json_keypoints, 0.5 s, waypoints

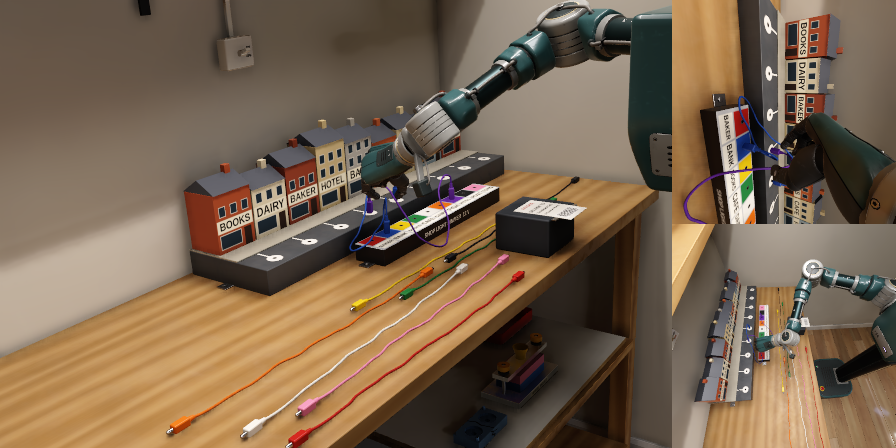R 646 -96 118, 33 -61 -72, 87 49 -2, 16, tips 15 25 124, 15 68 125, 6 44 74, -10 40 66, -21 39 59. Base. Camera -220 1047 550, 62 -71 -32, -77 -64 -8
{"arm": {"points": [605.5, -22.6, 203.6, 629.9, -104.9, 117.8, 661.2, -87.2, 117.2], "thumb": [14.9, 25.0, 124.3], "index": [14.8, 68.1, 125.4], "middle": [6.4, 43.8, 73.6], "ring": [-9.6, 40.4, 65.8], "little": [-21.1, 39.5, 59.4]}, "base": [0.0, 0.0, 0.000]}

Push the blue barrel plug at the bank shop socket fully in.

{"arm": {"points": [685.8, -105.8, 227.2, 691.5, -191.5, 141.6, 725.8, -181.7, 141.4], "thumb": [15.0, 24.7, 124.3], "index": [15.4, 68.2, 125.3], "middle": [6.3, 44.1, 73.5], "ring": [-9.6, 40.5, 65.9], "little": [-20.9, 39.5, 59.4]}, "base": [0.1, 0.1, 0.000]}
